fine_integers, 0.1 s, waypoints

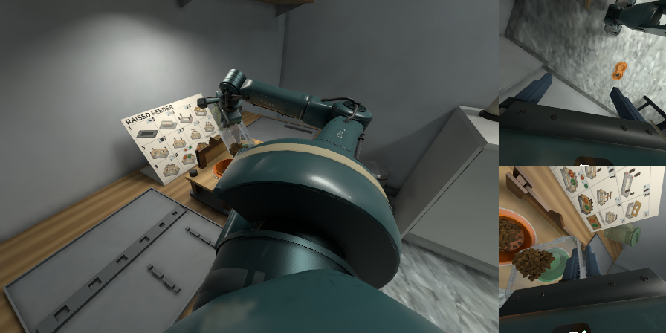R 340 -676 256, 41 -49 -77, 60 -49 63, 12. L 242 410 275, 1 0 -100, -98 -18 -1, 110. Base. Head -73 37. Camera 55 -83 539, 24 -76 -60, -95 -30 0
34028,-67582,25570,22500,10104,2450,1197,24196,41021,27452,-24057,20122,-79,11000,0,0,0,-12678,6477

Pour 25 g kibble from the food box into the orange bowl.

34040,-67537,25593,22502,10112,2420,44,24193,41021,27452,-24056,20122,-79,11000,13,20,0,-12569,6484
